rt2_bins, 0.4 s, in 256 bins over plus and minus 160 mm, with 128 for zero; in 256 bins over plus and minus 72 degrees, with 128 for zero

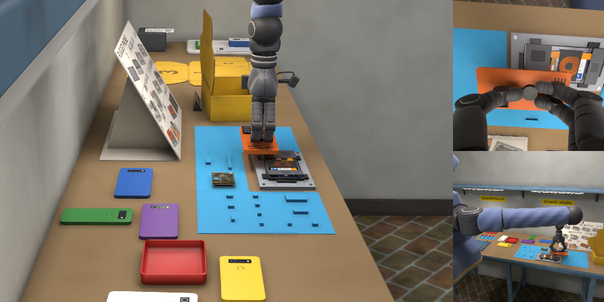R 804 -464 57, 1 0 -100, -27 96 -1, 18, tips 0 -20 158, 15 20 160, -15 21 161. Base. Camera 514 1229 622, 20 -92 -33, -97 -22 3

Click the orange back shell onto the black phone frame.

0 85 166 127 128 128 128 249 128 128 128 128 128 128 128 128 128 128 128 128
